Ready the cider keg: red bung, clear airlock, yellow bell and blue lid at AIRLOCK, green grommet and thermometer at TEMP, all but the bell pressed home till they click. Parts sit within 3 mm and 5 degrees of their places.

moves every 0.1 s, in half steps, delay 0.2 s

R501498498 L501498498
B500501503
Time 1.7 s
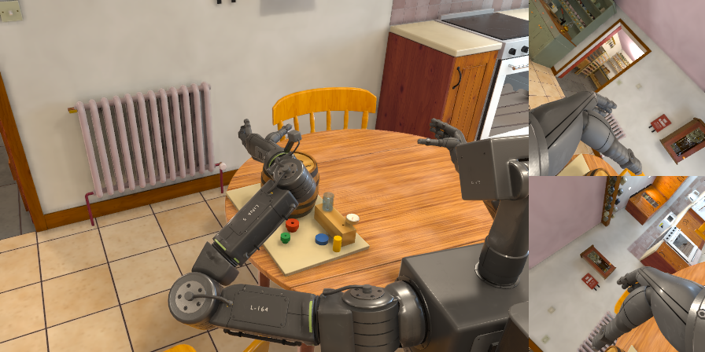C532 R606632521417493555556487582081t513490603i518589604m503590605r489590602l476588586e672700470 L503617497524489597597496476081t513510603i518411604m503411605r489410602l476412586e472663407

B501503513
B503507526
B505511538
B506514548
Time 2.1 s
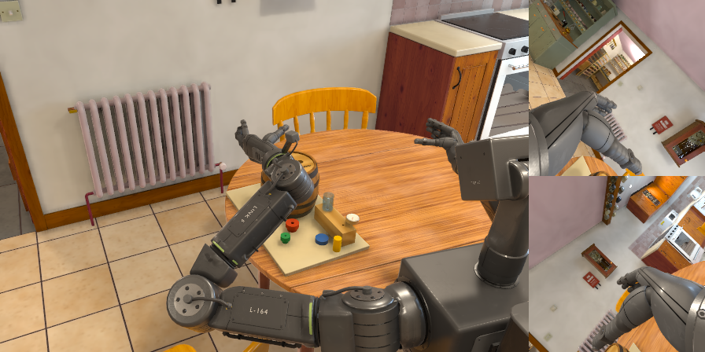C532 R602632521416493553554487583081t513490603i518589604m503590605r489590602l476588586e670700471 L500616495521489597598497478081t513510603i518411604m503411605r489410602l476412586e471663405

B506516558
B507518566
B507520572
B508521575
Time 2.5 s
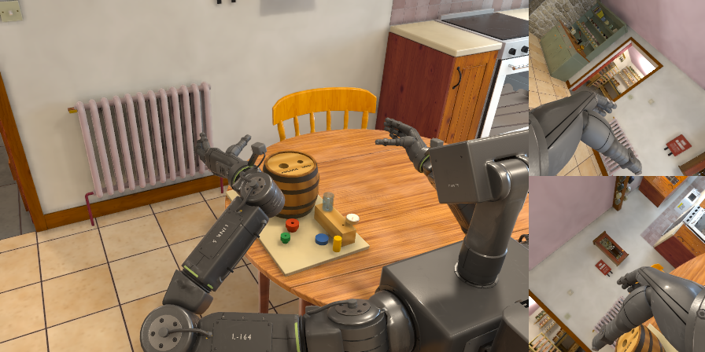C532 R573632520408493539540487591081t513490603i518589604m503590605r489590602l476588586e651700480 L477617479506489599600496494081t513510603i518411604m503411605r489410602l476412586e463663388

B508521576
B508521576
B507520573
B507519567
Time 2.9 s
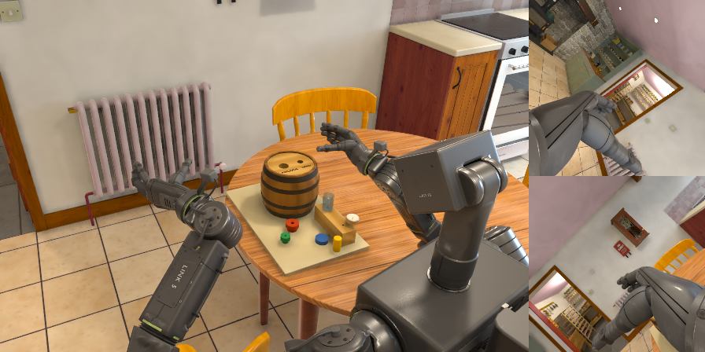C532 R533632511402493518518487597081t513490603i518589604m503590605r489590602l476588586e618700490 L448617449483489598599496516081t513510603i518411604m503411605r489410602l476412586e456663357

B506517560
B505514551
R504500501 B504510540
B503507528
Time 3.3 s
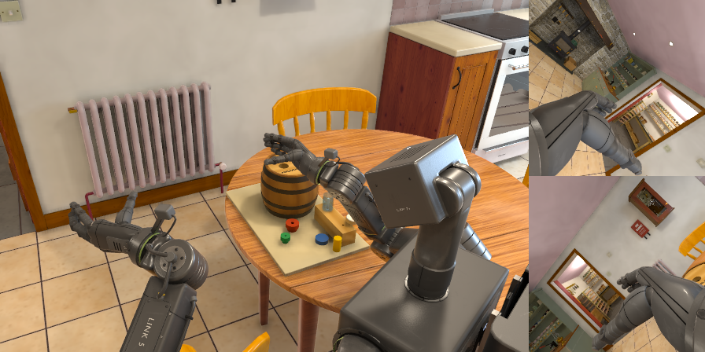C532 R501632496400493498499487599081t513490603i518589604m503590605r489590602l476588586e587700492 L430617418464489593593496535081t513510603i518411604m503411605r489410602l476412586e456663329

B502504516
hold
hold
hold
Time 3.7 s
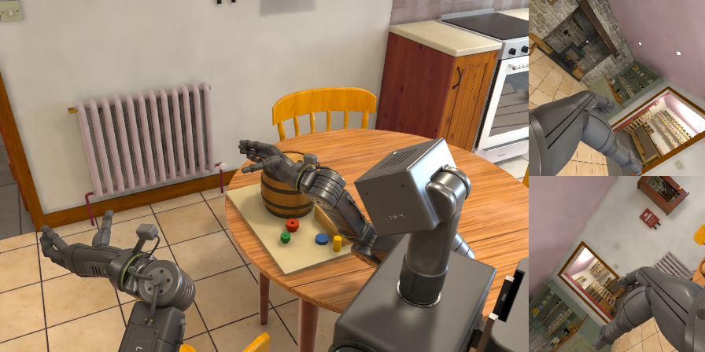C532 R490632488401493491492487599081t513490603i518589604m503590605r489590602l476588586e574700491 L425617405458489590591496542081t513510603i518411604m503411605r489410602l476412586e458663316

hold
hold
hold
Rr500499500
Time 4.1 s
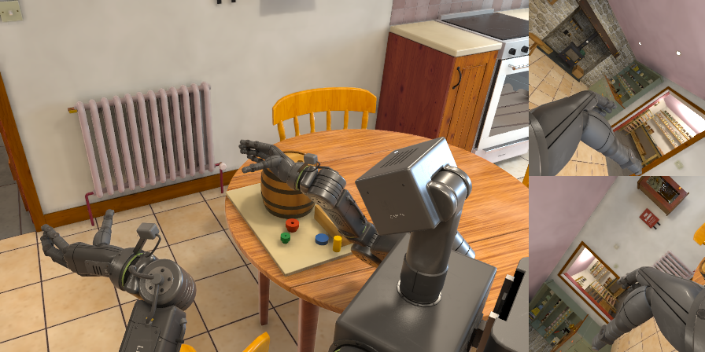C532 R491632489401493491492487599081t513490603i518589604m503590605r489590602l476588586e574700491 L426617406458489590591496542081t513510603i518411604m503411605r489410602l476412586e458663316

Ri501500500m501500500r500485501l500495502
Ri502500500r501459492l503472506
Rm502500500r502447467l506450491
Rr502461457l506451467
Rr501483465l502471461
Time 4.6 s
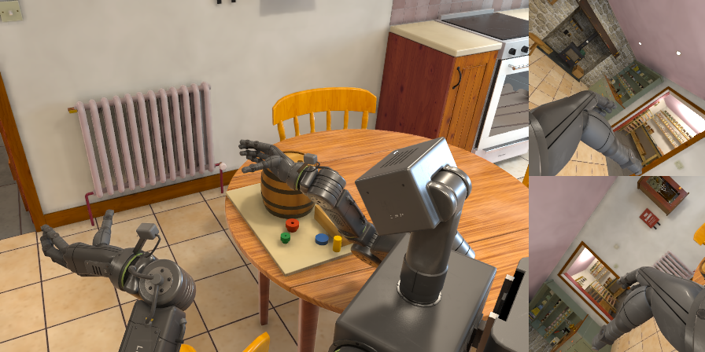C532 R490632489401493491492487599081t513490603i518589604m504590605r489582603l477585587e574700491 L426617406458489590591496542081t513510603i518411604m503411605r489410602l476412586e458663316

hold
Rr500499494
Rr500500495
R500502500502500497500r500501497l501500498
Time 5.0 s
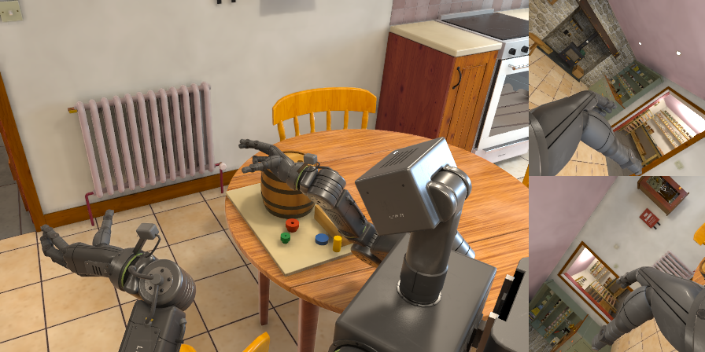C532 R490632489401493491492487599081t513489603i520589604m505590605r491534560l482532554e574700491 L426617406458489590591496542081t513510603i518411604m503411605r489410602l476412586e458663316

R493510500511498488500r500500498
R481526499523496475500e511488513
R471544499536492459500l500501499e519482518
R463566503549488444500e527474524
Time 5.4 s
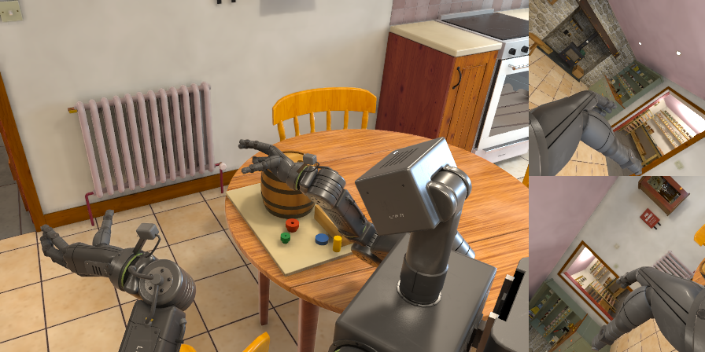C532 R490633489401495491491486599081t513489603i520589604m505590605r491534556l482532551e574700491 L426617406458489590591496542081t513510603i518411604m503411605r489410602l476412586e458663316

R463586511562484429500e537462534
R468606524573480417500e547454538
R481622538579474409500e553444540
R496634554583468404500e561438538
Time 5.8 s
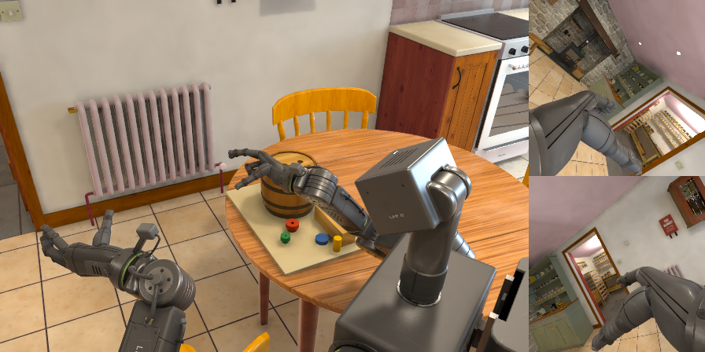C532 R484643489404525488479466592081t513489603i520589604m505590605r491533556l482533550e578696495 L426617406458489590591496542081t513510603i518411604m503411605r489410602l476412586e458663316

R518638572584462402500e567432537
R541636588583456404500e573432532
R563626601576454407500e574428528
R580612608568452414500e571428521
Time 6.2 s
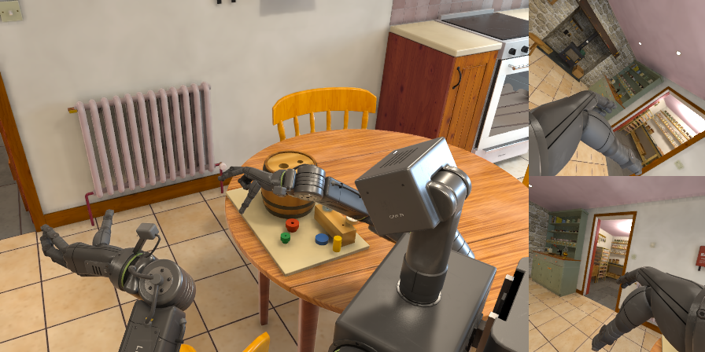C532 R483666497431573497444449565081t513489603i520589604m505590605r491533556l482533550e587687501 L426617406458489590591496542081t513510603i518411604m503411605r489410602l476412586e458663316

R594596613559452424500e571432514
R602578612549452434500e569440507
R604562606540456443500e565446502
R599546595534462453500e557450499
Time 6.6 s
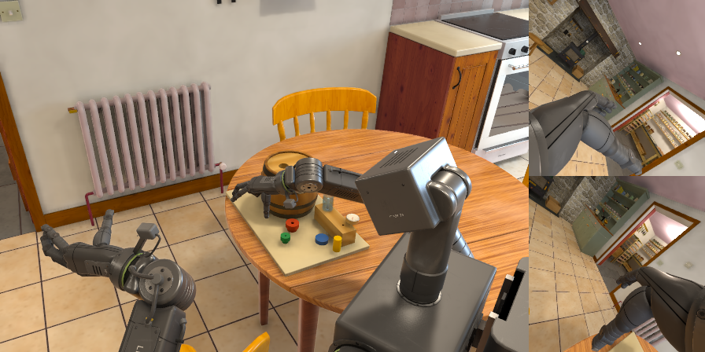C532 R495686514472594519410467528081t513489603i520589604m505590605r491533556l482533550e600676505 L426617406458489590591496542081t513510603i518411604m503411605r489410602l476412586e458663316

R590534581527468462500e550460496
R574522565521474473500e541468494
R557514548516480482500e531478495
R538508529508488489500e517486497
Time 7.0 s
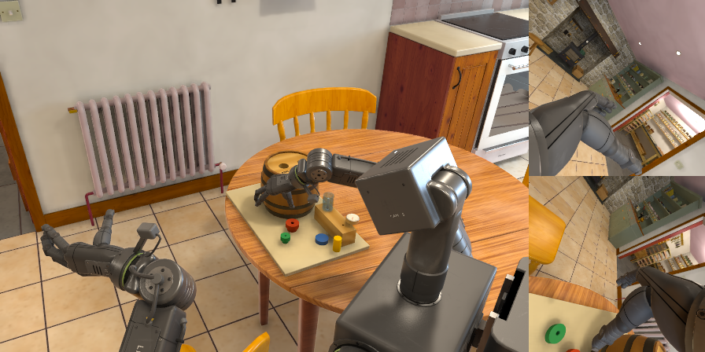C532 R510694529491594533401489504081t513489603i520589604m505590605r491533556l482533550e610667505 L426617406458489590591497542081t513510603i518411604m503411605r489410602l476412586e458663316

hold
hold
hold
hold
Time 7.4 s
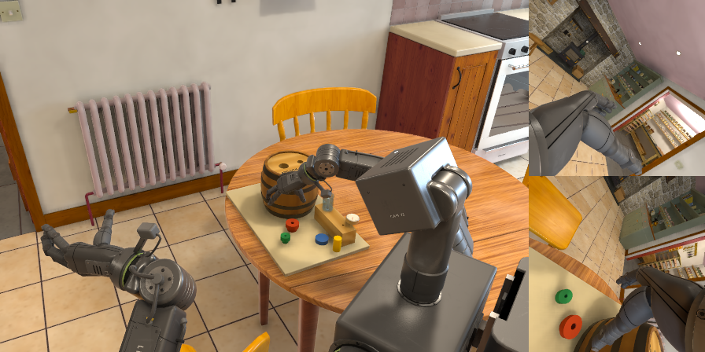C532 R519697537497592540400500493081t513489603i520589604m505590605r491533556l482533550e614664504 L426617406458489590591497542081t513510603i518411604m503411605r489410602l476412586e458663316

hold
hold
hold
R502496497
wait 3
R503500500i500499500
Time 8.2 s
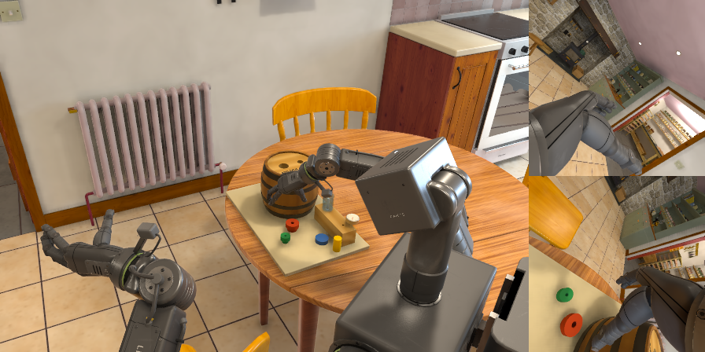C532 R519697537497592540400500493081t513489603i520589604m505590605r491533556l482533550e614664504 L426617406458489590591496542081t513510603i518411604m503411605r489410602l476412586e458663316

R505506506t500506501i500492501m500494500
R511516513t500511501m500489500
R519534528t500508501i500493501
R527552541t500506500i500496500m500495500
R527568541502500501500t500503500
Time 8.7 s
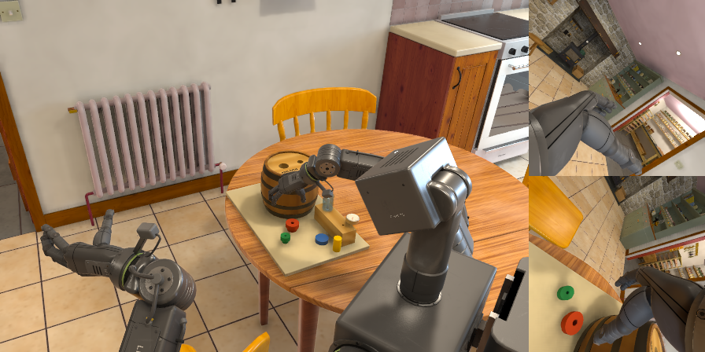C532 R520698539497592540400500493072t513497604i520582605m505582605r491533556l482533550e615664504 L426617406458489590591496542081t513510603i518411604m503411605r489410602l476412586e458663316

R525576535t500511501i500494501m500496500r500501498l500500499
R516568519t500501500i500499500m500499500r500501500l501500500
R509552509t500498500
R504532501r500500501l500500501
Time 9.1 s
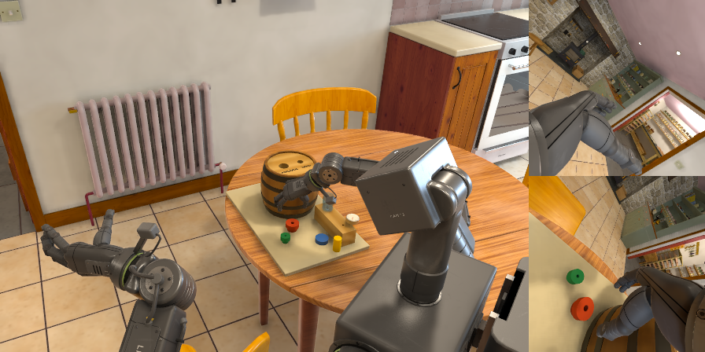C532 R524709545497592540400500493060t513504605i520577606m505578605r491534555l482533550e617665503 L426617406458489590591496542081t513510603i518411604m503411605r489410602l476412586e458663316

hold
R501506498t500499500
hold
hold
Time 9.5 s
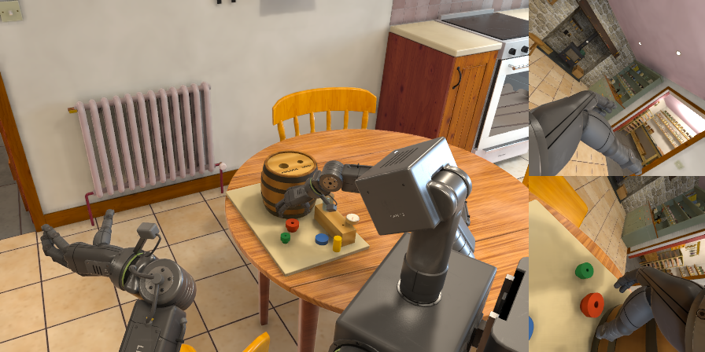C532 R525715546497592540400500493065t513501605i520578605m505578605r491534556l482533550e617667503 L426617406458489590591496542081t513510603i518411604m503411605r489410602l476412586e458663316

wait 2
R501508498t500504500i500495500m500495500
R501520498501498498500
R501536498m500495500
R501544498t500504500i500496500m500495500
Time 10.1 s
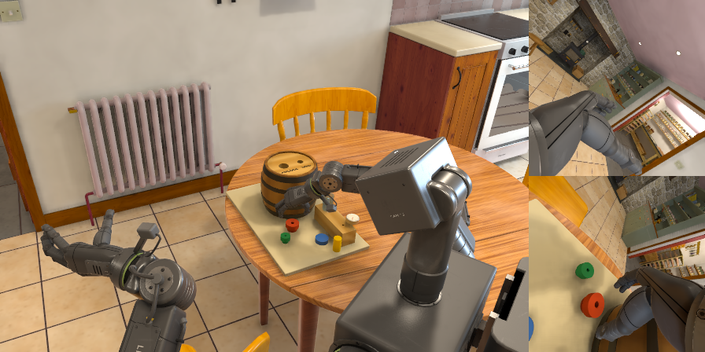C532 R524715546497591540400500493064t513501605i520577605m505577605r491534556l482533550e617667502 L426617406458489590591496542081t513510603i518411604m503411605r489410602l476412586e458663316

R501542498498500499500t500504500
R501534498t500504500i500495500m500495500
R501522498t500504500i500495500m500495500
Rt500504500i501500500m500495500
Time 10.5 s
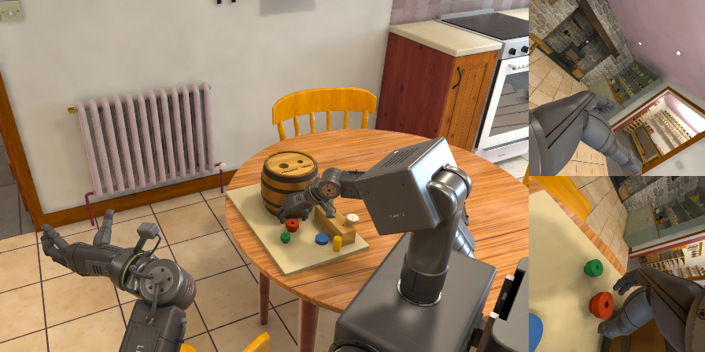C532 R524721546497591540400501492053t513506605i520571605m505571605r491534556l482533550e616669502 L426617406458489590591496542081t513510603i518411604m503411605r489410602l476412586e458663316

R501506498t500504500i500502500m500501500
Rt500504500m500501500
Rt500504500i500501500
Rt500504500
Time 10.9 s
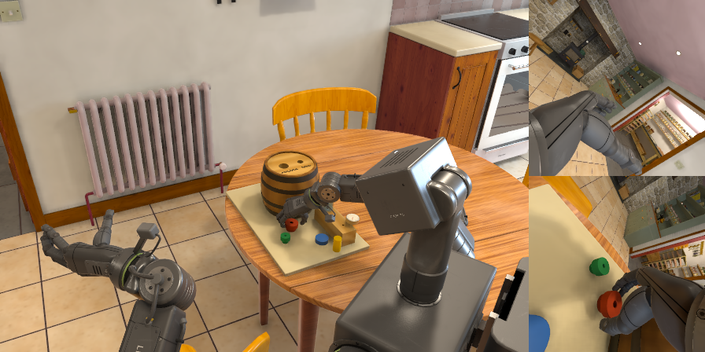C532 R524724546497592540400501492045t513510605i520570605m505567605r491534556l482533550e615670502 L426617406458489590591496542081t513510603i518411604m503411605r489410602l476412586e458663316

Rt500504500
Rt500504500
Rt500504500
Rt500504500
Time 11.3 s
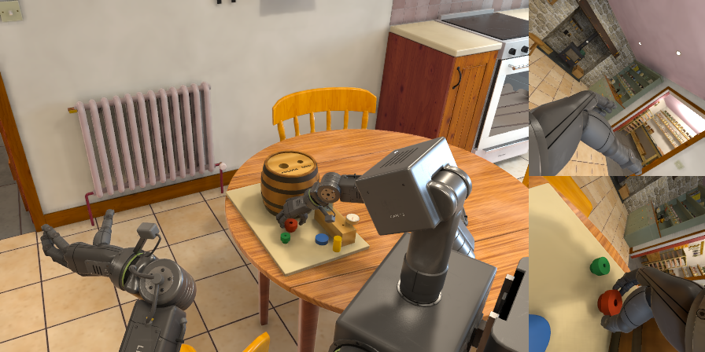C532 R524725546497592540400501492043t513515605i520571605m505569605r491534556l482533550e615671502 L426617406458489590591496542081t513510603i518411604m503411605r489410602l476412586e458663316

Rt500504500
Rt500504500
Rt500500499
R501494498t500505499i500497500m500496500r500500499l501500499
R501484498t500510498i499494500m500493499r500500497l501500498
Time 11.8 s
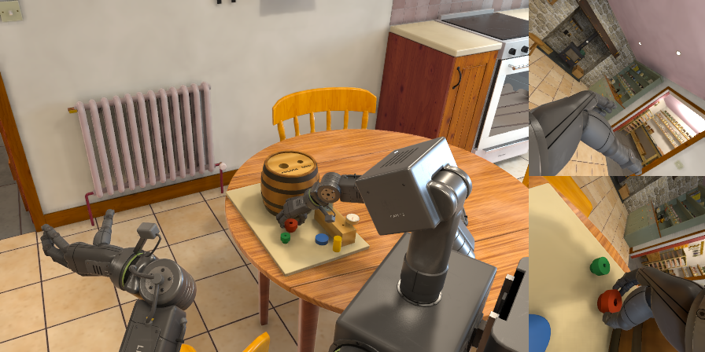C532 R524725546497592540400501492038t513519605i520571605m505569605r491534556l482533550e615670502 L426617406458489590591496542081t513510603i518411604m503411605r489410602l476412586e458663316

R501464498t501514496i499492499m500492498
R501440498502502501500l501500498
R500414497500504500500t501514496i500493499m500492498r500500498l500500498
R500388500500506500500r500500498
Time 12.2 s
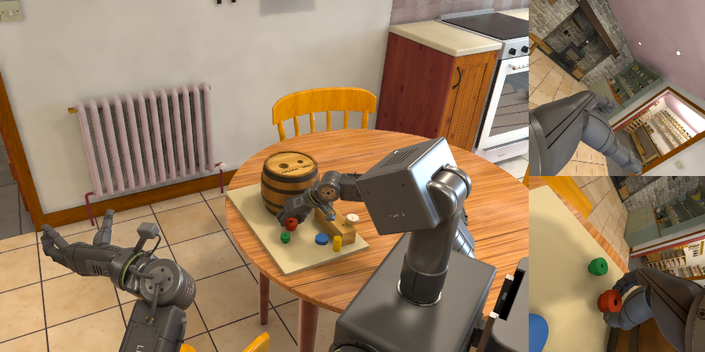C532 R525723546497592540400501492034t513521604i520568605m505567605r492534554l482533549e615670502 L426617406458489590591496542081t513510603i518411604m503411605r489410602l476412586e458663316

R499370504500508500500r500500498l500500498
R499360509499510502500r500500498l500500498
R496358517499510502500
R493360527498512499500r500500498l500501498e460478516
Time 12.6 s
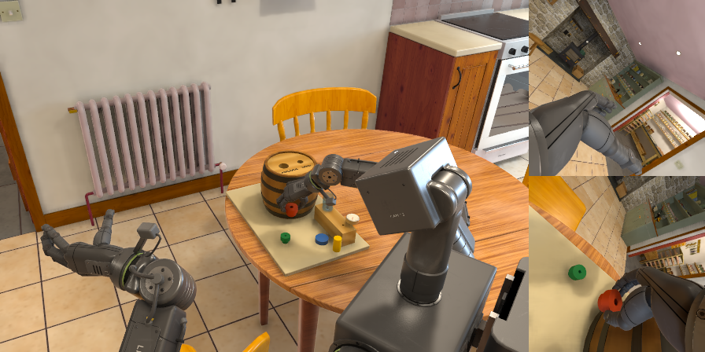C532 R524707546498592540400501495032t513522604i520568605m505566605r492534551l482533547e616666503 L426617406458489590591496542081t513510603i518411604m503411605r489410602l476412586e458663316

R490374549498512499500
R483396579500512500500
R478428604500512500500t500512497r500501498l500501499
R473458621500512500500
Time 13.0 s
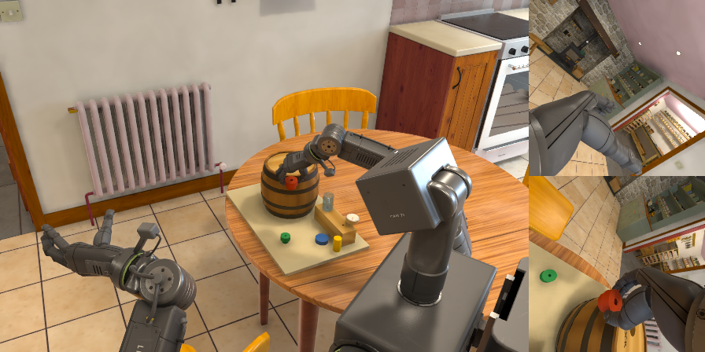C532 R524687550500592539400500500032t513522604i520567605m505566605r492534550l482534545e611662505 L426617406458489590591496542081t513510603i518411604m503411605r489410602l476412586e458663316

R475488615500510500500
R480514594500508500500
R487528564
R495534535
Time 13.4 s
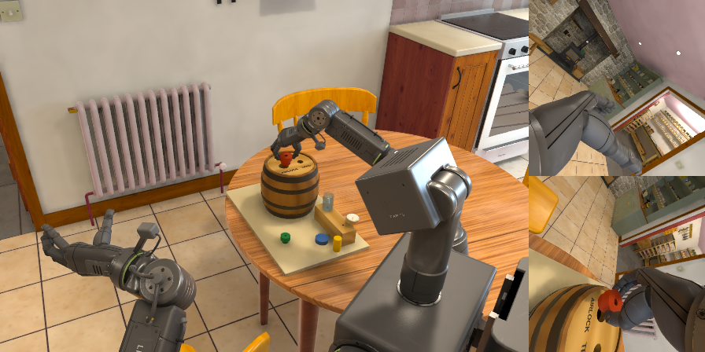C532 R519676569503593538400500507032t513522604i520567605m505566605r492535548l482535543e594660508 L426617406458489590591496542081t513510603i518411604m503411605r489410602l476412586e458663316

R498528516
R501520506
hold
R501504498
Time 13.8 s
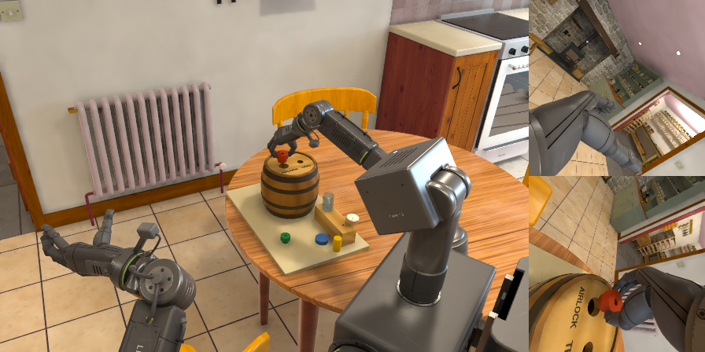C532 R518680577504593537400501509032t513522604i520567605m505566605r492535548l482535543e586660508 L426617406458489590591496542081t513510603i518411604m503411605r489410602l476412586e458663316

hold
hold
hold
hold
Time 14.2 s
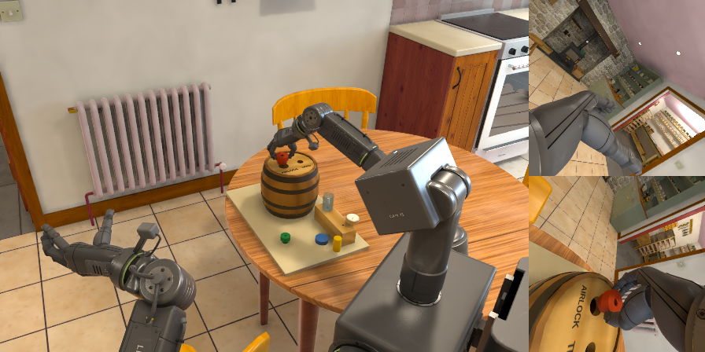C532 R518682577504592538400500509033t513521604i520568605m505567605r492535548l482535543e587661508 L426617406458489590591496542081t513510603i518411604m503411605r489410602l476412586e458663316

R504502498503500500500
R507506497t502514497r500501499l500500499
R510510497504500498500
R510512497
R507514497503500500500
R504514498
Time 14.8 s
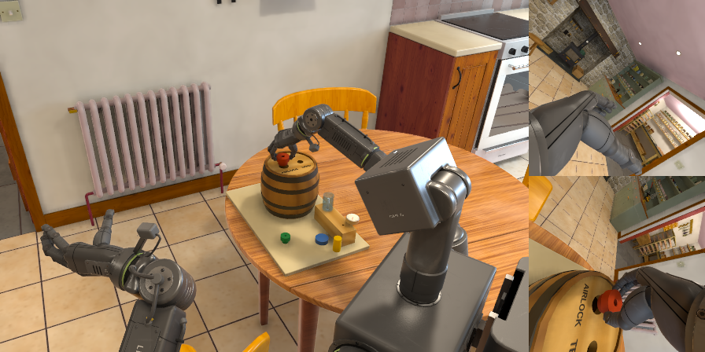C532 R518683577504592539400501509034t513521604i520568605m505567605r492535547l481535543e588662508 L426617406458489590591496542081t513510603i518411604m503411605r489410602l476412586e458663316

R502514497
R501512498
R501508498
hold
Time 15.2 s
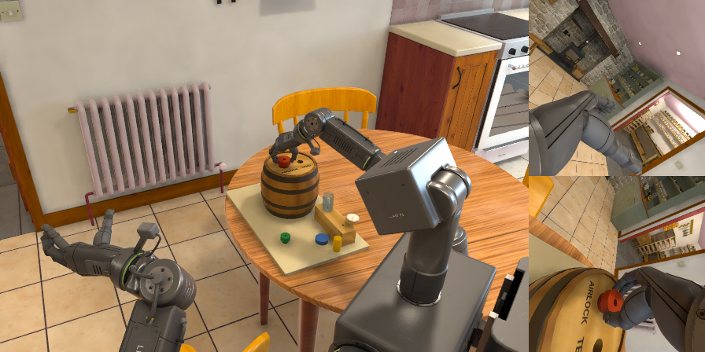C532 R519685577505591540400501509034t513521605i520568605m505567605r492536547l481535543e589663508 L426617406458489590591496542081t513510603i518411604m503411605r489410602l476412586e458663316

hold
hold
R501508498
R501512498
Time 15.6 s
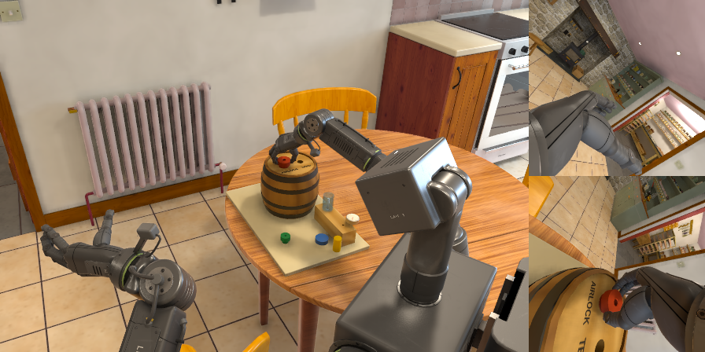C532 R519686577505591540400501509034t513521605i520568605m505567605r492536547l481535543e590663508 L426617406458489590591496542081t513510603i518411604m503411605r489410602l476412586e458663316

R501516498
R503518500t502511497i499496500m500494499
R503514502t501504499i500498500m500498500
R502506501t500499500i500501500m500501500
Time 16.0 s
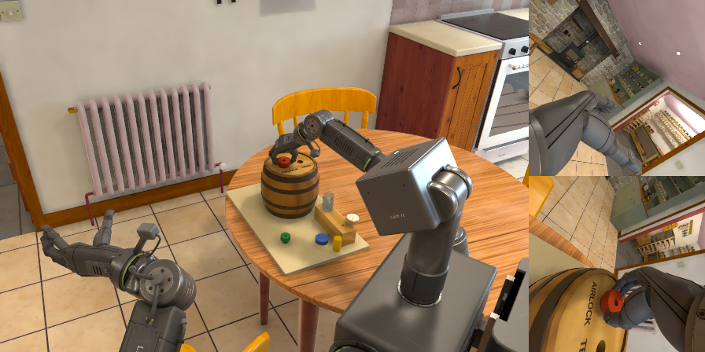C532 R519686577504591540400501509034t513521604i520568605m505567605r492536547l481535543e590664508 L426617406458489590591496542081t513510603i518411604m503411605r489410602l476412586e458663316

R502504501t500499500i500501500m500501500
R502498501t500498500i500502500m500502500
R503486500t500498500i500503500m500502500
R506476499t500496500i500505500m500504500
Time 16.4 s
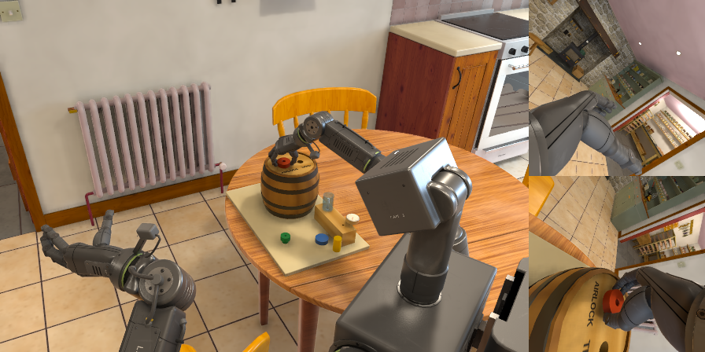C532 R519688577505591540400501509037t512519604i520569605m505568605r492536547l481535543e590664508 L426617406458489590591496542081t513510603i518411604m503411605r489410602l476412586e458663316

R516466499t500495500i500503500m500503500r500499501l500500501
R526464501t500493500i500499500m500501500r500498503
R535474503i500497500m500498500r500499505l500499503
R537490504i500496500m500497500
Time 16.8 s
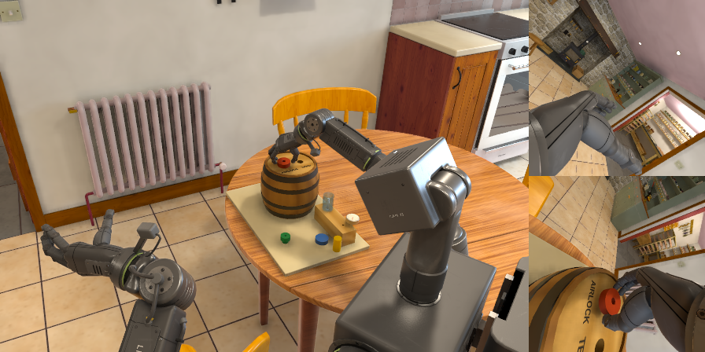C532 R519685577505591540400501509044t512515604i520573605m505571605r492535547l481535543e590663508 L426617406458489590591496542081t513510603i518411604m503411605r489410602l476412586e458663316

R528506502i500497500r500500502l501498505
R517516500r500500502
R507520497l500500502
R502520497r500500502l500500501
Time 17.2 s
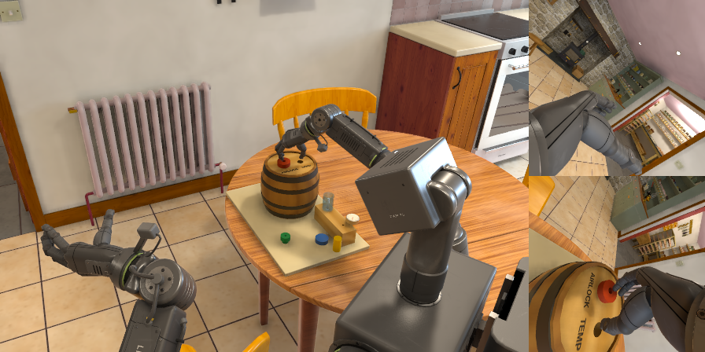C532 R525683578505591540400501509046t512510604i520570605m505569605r492534551l481534546e593662508 L426616406458489590591497542081t513510603i518411604m503411605r489410602l476412586e458663316

R501524498r500500502l500500502
R503528500l501500501
R502534501m501500501r500500502l501500501
R502538501i502501501
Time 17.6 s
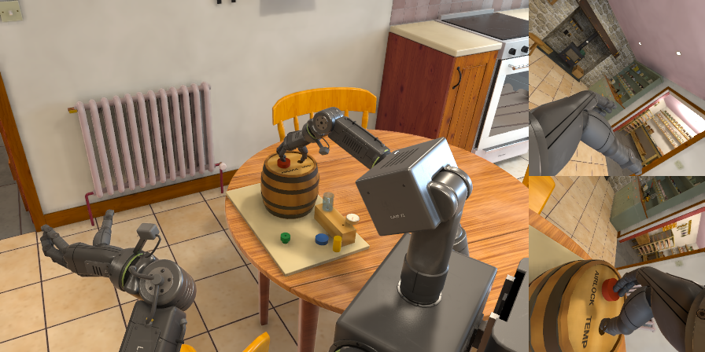C532 R525685578504591541400500509046t512510604i519568605m504569604r492534553l482533549e595663508 L426616406458489590591496542081t513510603i518411604m503411605r489410602l476412586e458663316

R502542501m502500502
R502538501m502500502
R502536501i503503501
R502536501
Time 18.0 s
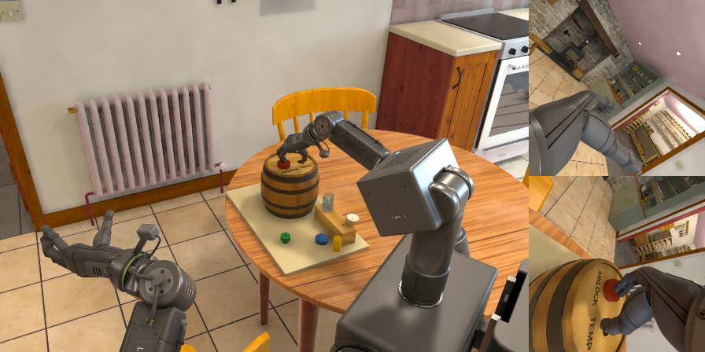C532 R525687578502591541400498510045t512510604i518567605m504568604r492534555l482533550e595665508 L426617406458489590591496542081t513510603i518411604m503411605r489410602l476412586e458663316

Ri504504500m503501503e497500500
hold
Rm504502504
Ri505505500
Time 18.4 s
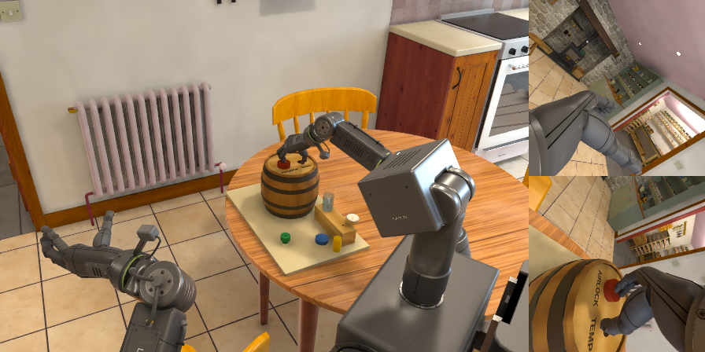C532 R525687578501591542401497510045t512510604i518567606m503568604r492534555l482533550e596665507 L426616405458489590591496542081t513510603i518411604m503411605r489410602l476412586e458664316

hold
Ri505505500m504502504
R502530501i506506500m505502505
R502520501
R503502500t500494500i507512500m506508505
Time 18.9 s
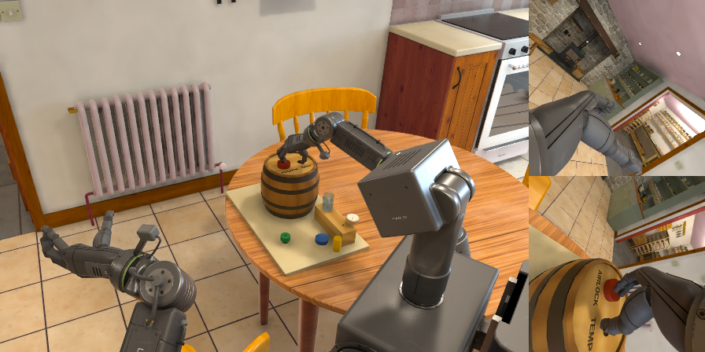C532 R525687578501591542401497510045t512510604i518567605m504569604r492534555l482533550e597664507 L426616405458489590591496542081t513510603i518411604m503411605r489410602l476412586e457664316

R502476497i507513500m505509505
R520462482i506514499m504510503
R547462455498498496500i504512499m503509501
R578468428501500498500i503509498m498501498
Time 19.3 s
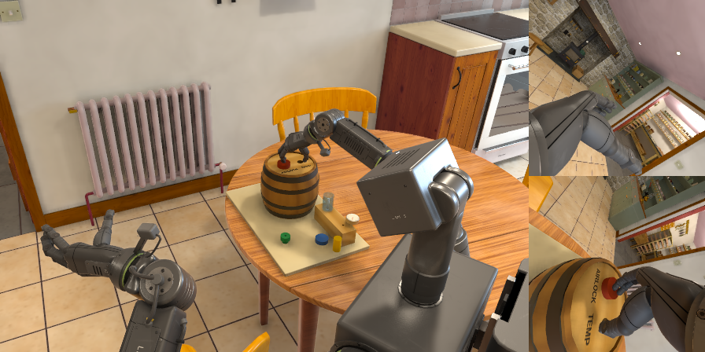C532 R526685578503591541401499510055t512506604i523572606m508574608r492534555l482533550e596663508 L426617406458489590591497542081t513510603i518411604m503411605r489410602l476412586e457664317

R604484412503500500500i496497500m496497497
R609510408503500500500i495493500m496496497
R602540411503500500500i495493501
R583564424m499499500
